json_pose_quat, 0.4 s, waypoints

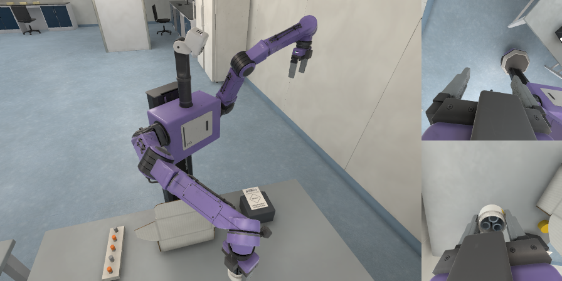R 659 -315 158, 0 0 -100, -100 6 0, 57. L 335 498 473, 0 0 -100, 0 -100 0, 94. Base. Camera 816 -577 867, -57 56 -60, 70 72 0
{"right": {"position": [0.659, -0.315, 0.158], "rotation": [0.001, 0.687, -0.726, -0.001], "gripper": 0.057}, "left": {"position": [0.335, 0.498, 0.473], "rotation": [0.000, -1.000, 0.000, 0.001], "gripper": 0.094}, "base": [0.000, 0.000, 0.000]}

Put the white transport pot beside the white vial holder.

{"right": {"position": [0.659, -0.315, 0.159], "rotation": [0.002, 0.687, -0.727, -0.001], "gripper": 0.050}, "left": {"rotation": [0.000, -1.000, 0.000, 0.000]}, "base": [-0.042, 0.004, -0.219]}
